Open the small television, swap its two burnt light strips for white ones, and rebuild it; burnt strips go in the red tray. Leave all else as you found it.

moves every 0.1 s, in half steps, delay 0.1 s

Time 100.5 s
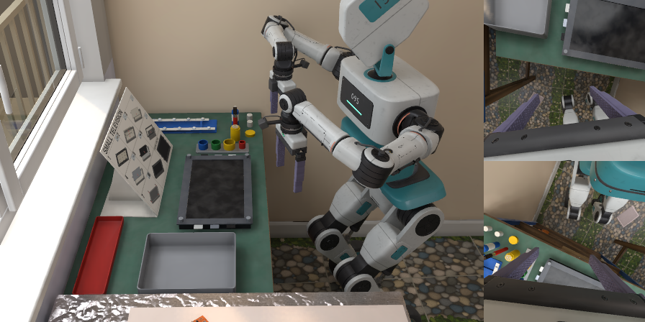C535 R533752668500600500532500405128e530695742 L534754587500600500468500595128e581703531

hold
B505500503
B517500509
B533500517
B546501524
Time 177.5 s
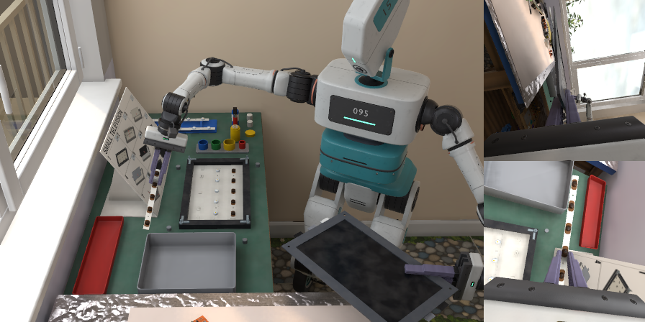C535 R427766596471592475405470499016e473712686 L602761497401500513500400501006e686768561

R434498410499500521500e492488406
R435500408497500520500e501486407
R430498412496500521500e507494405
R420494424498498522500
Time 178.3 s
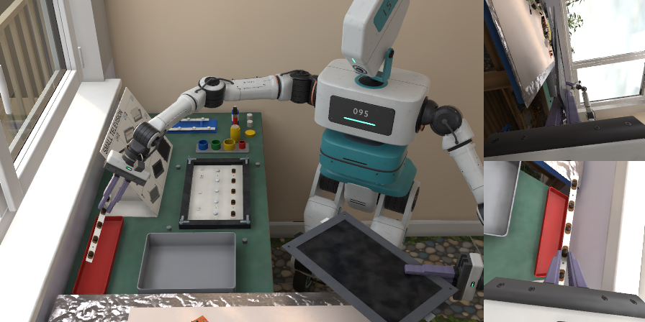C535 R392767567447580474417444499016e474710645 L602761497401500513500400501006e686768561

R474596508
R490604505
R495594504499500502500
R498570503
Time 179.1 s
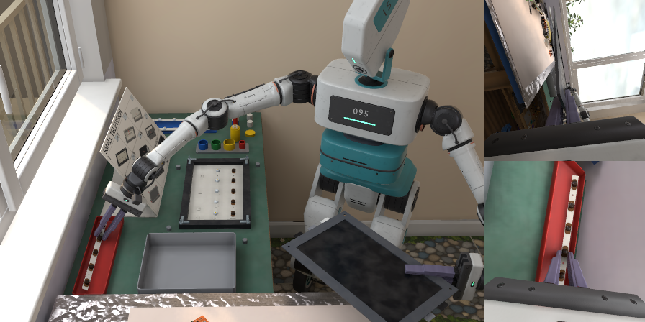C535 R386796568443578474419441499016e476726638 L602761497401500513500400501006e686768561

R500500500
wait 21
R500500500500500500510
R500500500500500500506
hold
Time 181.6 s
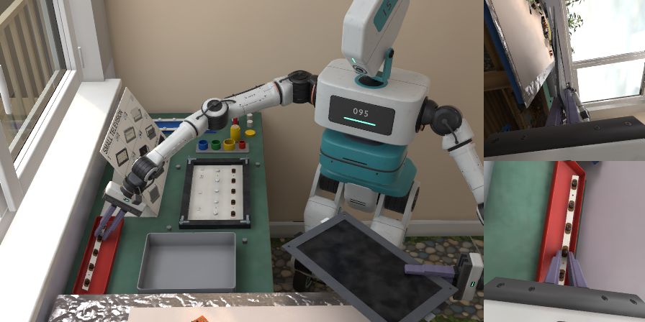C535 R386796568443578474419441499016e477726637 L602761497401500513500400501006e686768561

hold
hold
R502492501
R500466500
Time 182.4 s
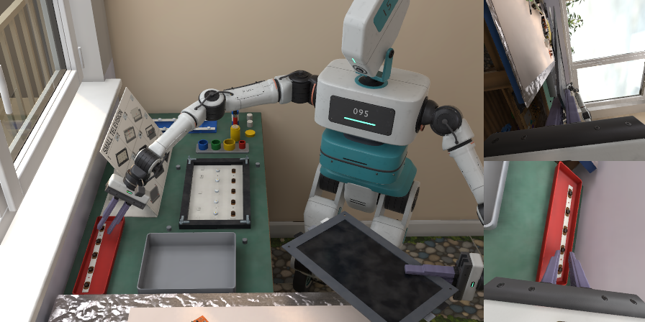C535 R390789569445579474418443499022e473720646 L602761497401500513500400500006e686768561

R610500528501500487500e488474568
R611504533501500484500
R610504540502500482500
R604504548502500482500
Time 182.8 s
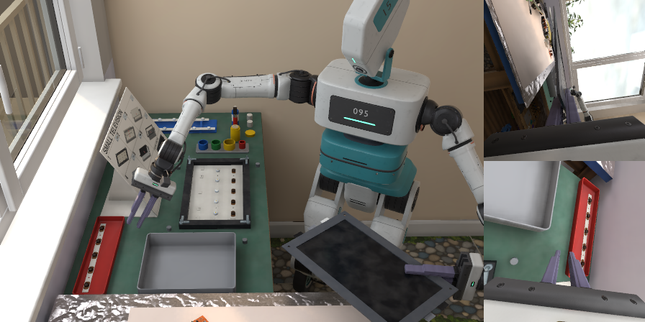C535 R416788574454585473412452499022e470714662 L602761497401500513500400501006e686768561

R603502554502500482500
R598502563502500482500
R592502568502502482500
R587502575502502482500
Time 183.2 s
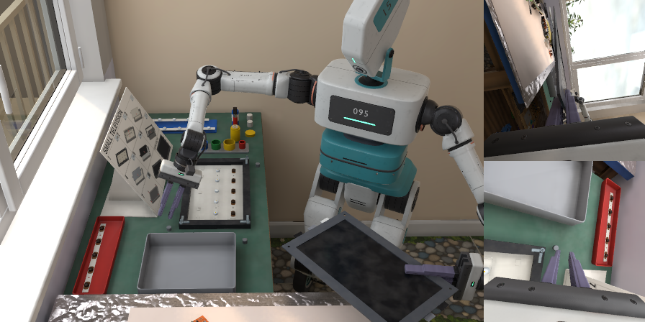C535 R438788586464590474407463499022e471714677 L602761497401500513500400501006e686768561

R582502581502500482500
R576502587501500484500
R573504592501500484500
R571502591502500482500
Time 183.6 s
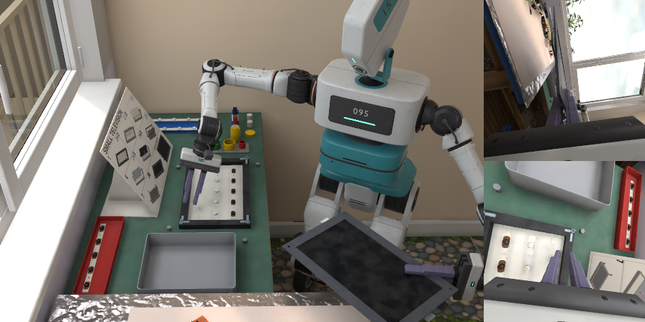C535 R457789603475593474403474500022e476717696 L602761497401500513500400501006e686768561

R570500593503500483500e551520588
R570502593502500485500e560524589
R571502591501500484500e571524586
R570502593502500482500e581520583
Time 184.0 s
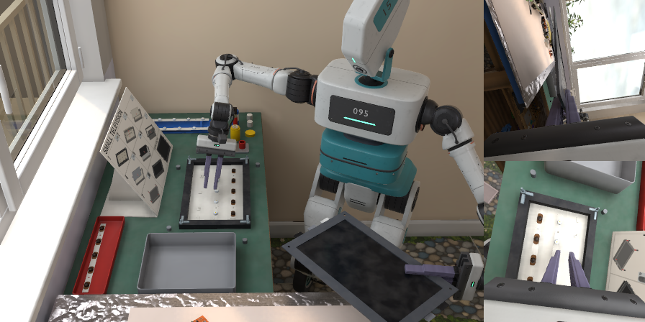C535 R473789623485595474401485500022e488721716 L602761497401500513500400501006e686768561

R566508588502500482500e586518574
R559522579502500485500e584514562
R544534558501500487500
R521544527
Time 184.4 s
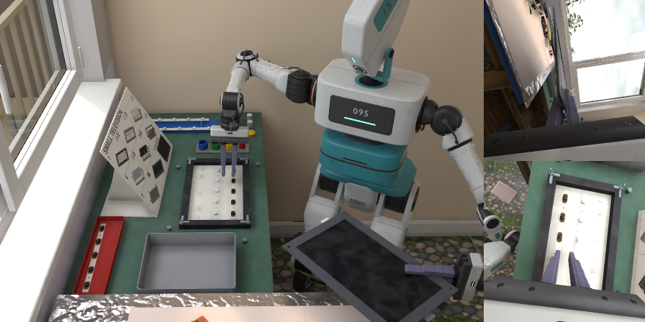C535 R488791641496596474400496500022e507726732 L602761497401500513500400501006e686768561

R505540508
R499520502
hold
hold
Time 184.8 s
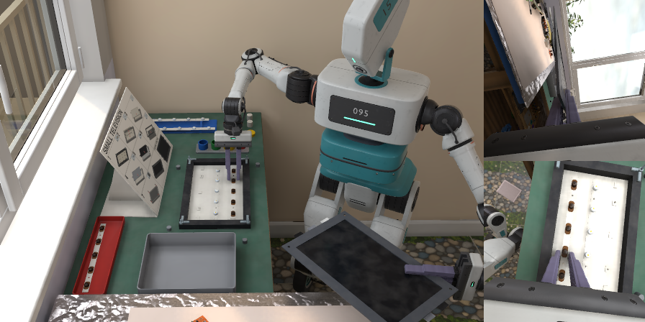C535 R490798645500597474400500500022e510725734 L602761497401500513500400500006e686768561

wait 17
R502500501500500500478
hold
hold
hold
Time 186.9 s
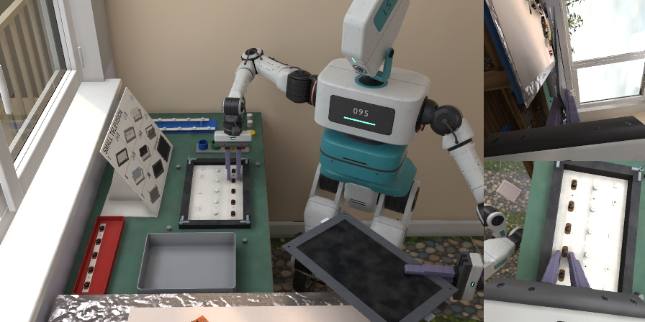C535 R490798645500597474400500500017e510725734 L602761497401500513500400501006e686768561

hold
hold
R500492500
R500476500
R498452499e503506502
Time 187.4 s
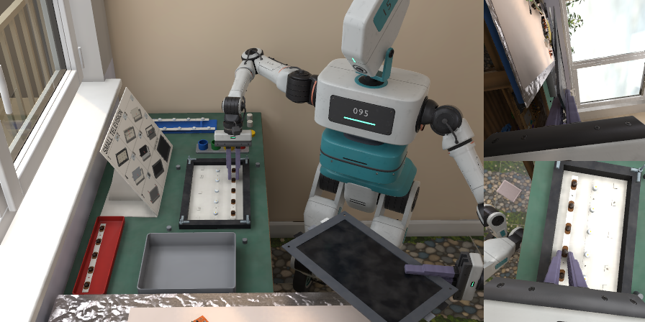C535 R490797645500597474400500500016e510725734 L602761497401500513500400501006e686768561

R500426500e499510494
R498408499e489508491
R496402495e476500485
R484410481501498503500e452494471
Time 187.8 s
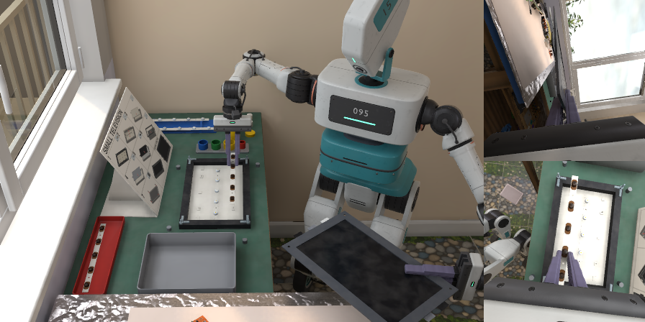C535 R490779644499597474400499500016e510726734 L602761497401500513500400501006e686768561

R461432457500498507500e429486451
R438458436500500512500e420476439
R429482425499500513500e426474433
R426496421498500515500
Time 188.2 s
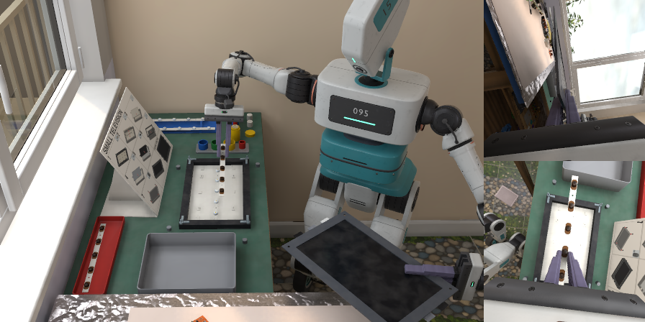C535 R482767636495597475400495500016e496723725 L602761497401500513500400500006e686768561

R426500421499500516500
R425500423499500516500
R424500422497500517500
R424500422497500517500
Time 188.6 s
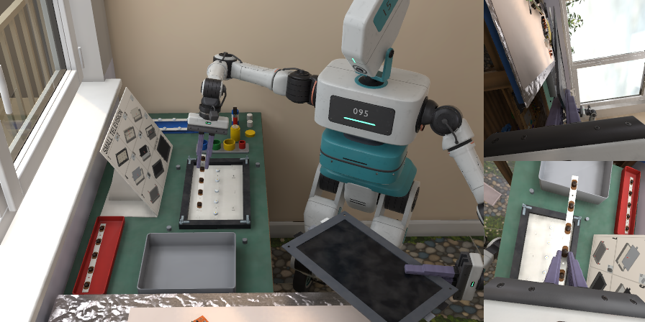C535 R465766619485596475401484499016e483718709 L602761497401500513500400501006e686768561

R424500422498500518500
R425498420498500518500
R424498422498500518500
R424498422497500517500e481488427
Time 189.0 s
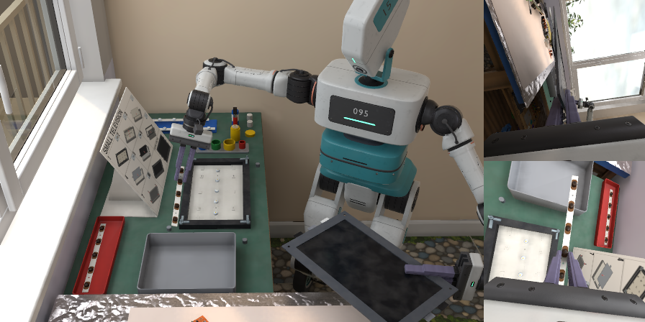C535 R446766600473593475404472499016e475715693 L602761497401500513500400501006e686768561

R424500422497500517500e487484426
R424498422498500518500
R422496424498500518500
R422498424497500517500
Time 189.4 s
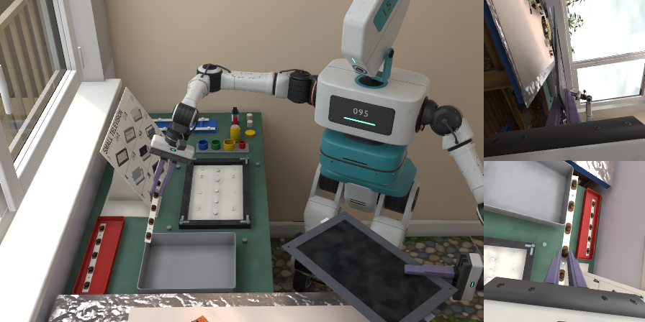C535 R430766583463589475408461499016e471713675 L602761497401500513500400500006e686768561

R422498424498500518500
R417498432498500518500
R407498449498498518500
R399502477497498520500
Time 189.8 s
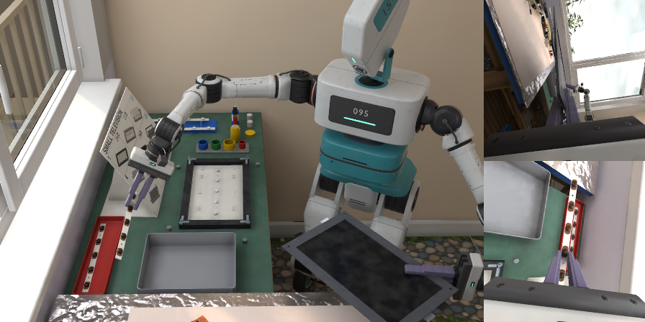C535 R412766567453584475413451499016e471713656 L602761497401500513500400500006e686768561

R398512505498500518500
R417536517499500516500
R452570513
R481594507
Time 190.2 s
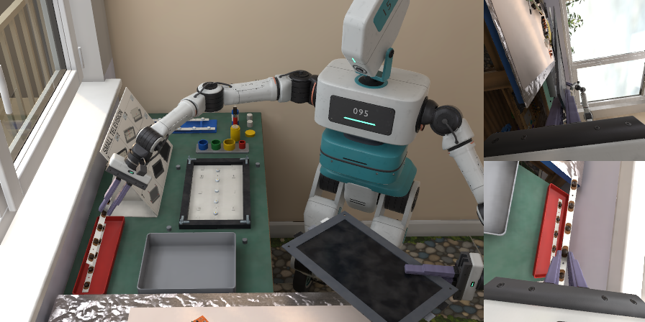C535 R393772568444579474418442499016e473716648 L602761497401500513500400501006e686768561

R494600506
R498588503
R500568500
R499544502
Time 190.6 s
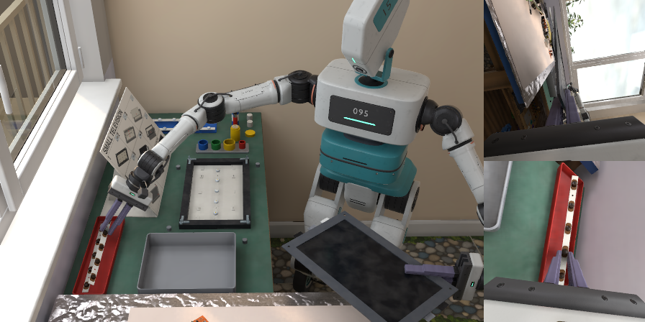C535 R392792568443578474419441499016e474724646 L602761497401500513500400501006e686768561

R501518503
R502502501
hold
hold
hold
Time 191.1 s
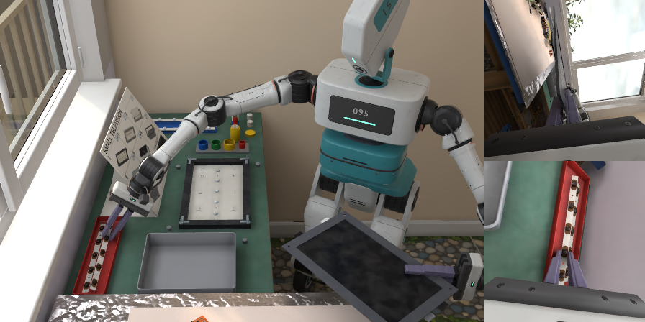C535 R392796568443578474419441499016e474727644 L602761497401500513500400501006e686768561

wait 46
R500500500500500500510
R500500500500500500506
hold
hold
R502502501
R500482500
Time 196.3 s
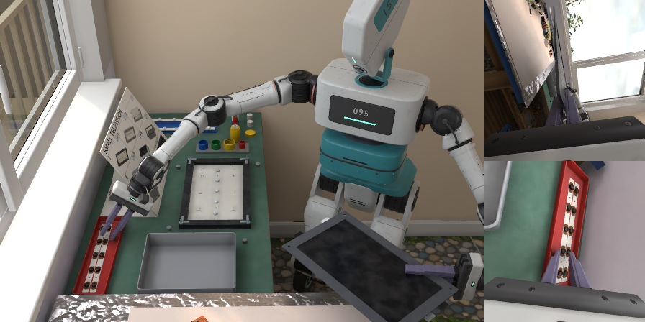C535 R392795568443578474419441499022e474727644 L602761497401500513500400501006e686768561

R500456500
R500426500502496497500
R502408501507492493500
R506398501509490489500
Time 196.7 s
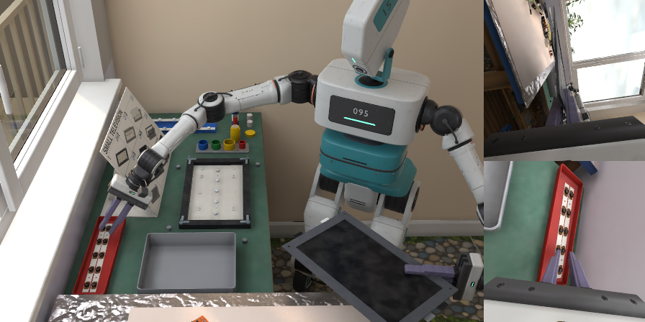C535 R392786568444579474419442498022e473723646 L602761497401500513500400501006e686768561

R513396501510488487500
R539414505513486487500 L502494501500500507500
R571436506513486487500
R594466511512488488500e489474545
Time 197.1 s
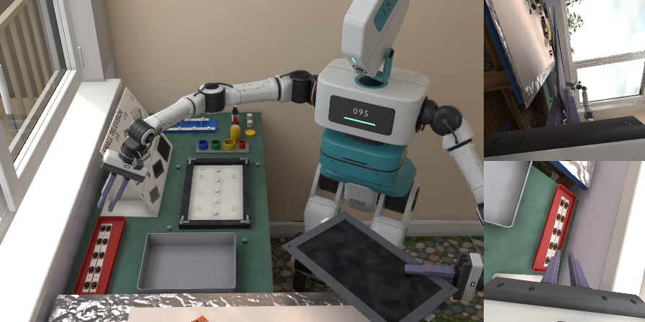C535 R394767568453585475415449488022e474713643 L602761497401500513500400501006e686768561

R606492514510490487500e488482549
R611504515510490487500
R614504514510488487500
R615504512510490487500
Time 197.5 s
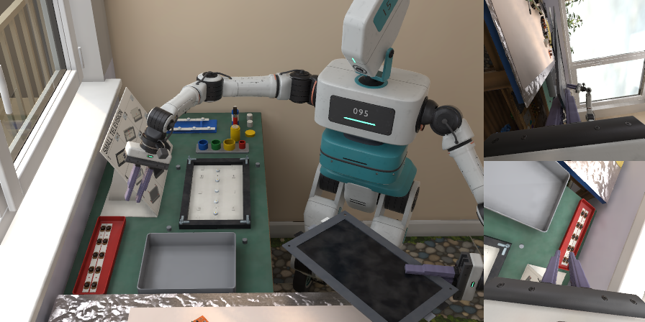C535 R419760570464591479412459474022e472709654 L602761497401499513501400500006e686768561

R614504514510490487500 L500494500500500507500
R615504512510488487500 L500494500
R614504514510490487500
R614504514511490486500 L499494502501500506500
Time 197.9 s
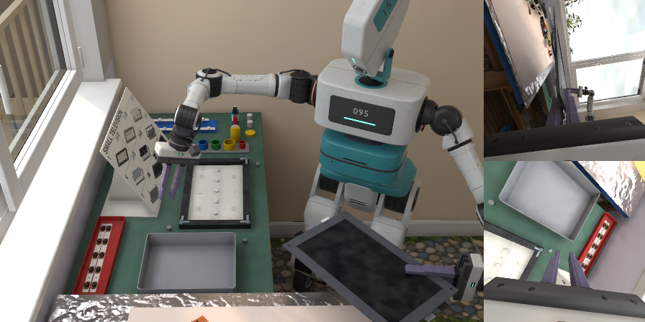C535 R444761573473595483412469463022e471709658 L603761497401499513501400501006e686768561

R615504512511490486500 Le487508502
R615504512510490487500
R614504514510488487500
R615504515510488487500 L499494502500500507500
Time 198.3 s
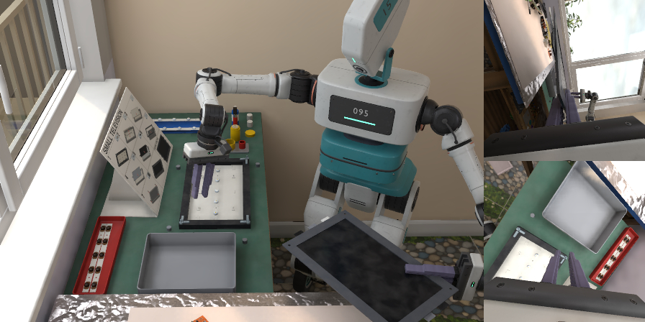C535 R466761575482598488413478455022e471708657 L602761497401499513501400500006e685768562

R616504513510490487500e507490469
R615504512511490486500
R614502514511490486500
R608502512510490487500
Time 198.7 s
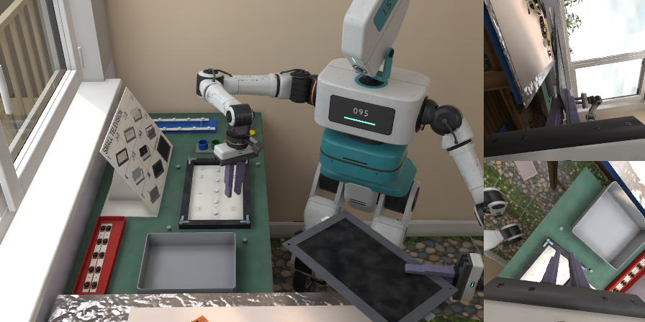C535 R491761577491599494416489447022e473706651 L602761497401498513502400500006e685769562

R596502512509490489500 L502494501
R560502509
hold
R502500501
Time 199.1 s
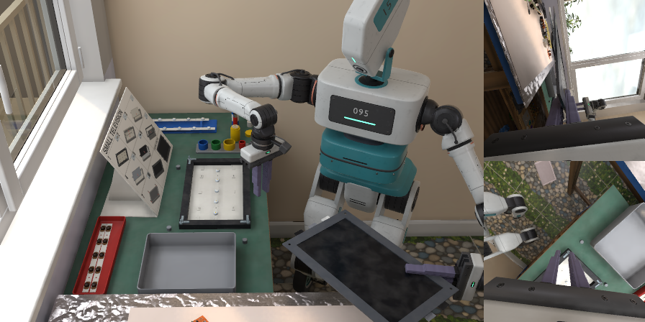C535 R514762580499600500420499440022e475706643 L603760497401498513502400500006e685769562

R500500500
hold
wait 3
B500500499
B501500497
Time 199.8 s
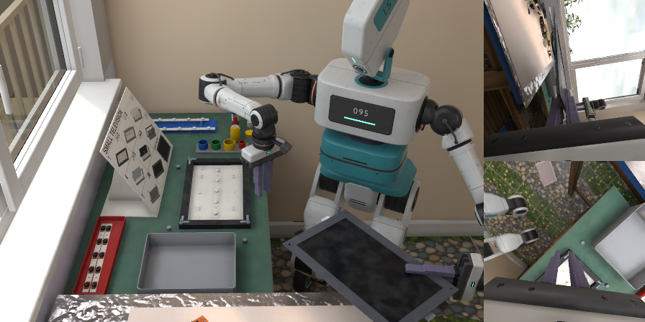C535 R514762580500600500420500440022e475706643 L603760497401498513502400500006e685769562

B501500494
B502500492
B502500490
B502500488
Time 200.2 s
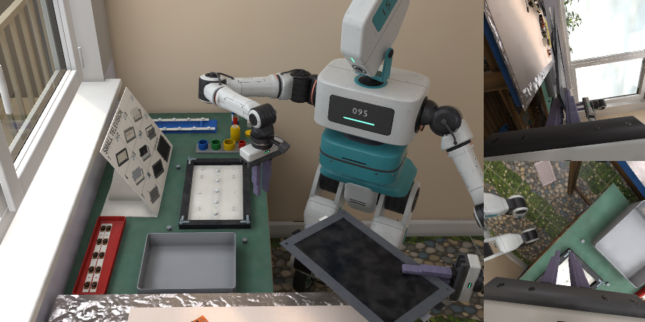C535 R512762581500600500419500441022e475706644 L600760497401498515502400500006e683769560

B503500486
B503500485
B503500485
B503500484
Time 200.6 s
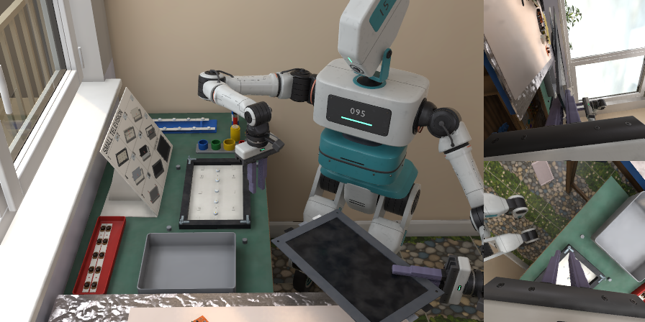C535 R509762584500600500417500445022e474706649 L593760496402498519502400500006e679769556

B503500484
B503500484
B503500484
B503500485
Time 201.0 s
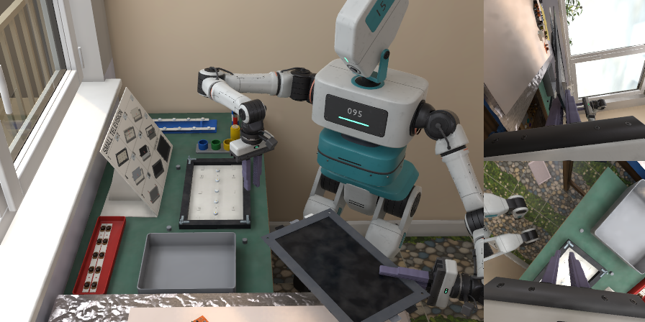C535 R505762587500600500414500449022e473706654 L585760496403498524502400500006e673769551

B503500487
B502500489
B502500491
B501500493
